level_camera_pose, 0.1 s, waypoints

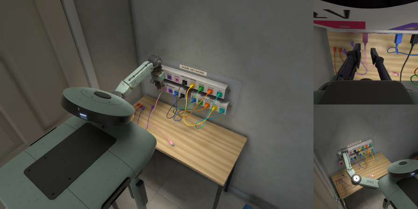R -24 892 1235, 12 98 16, 82 0 -58, 27. Base. Camera 1123, -4 65 76, 100 6 0
R494723559512598516582500442027 B500500500

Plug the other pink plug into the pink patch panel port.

R491718550511598516582500442027
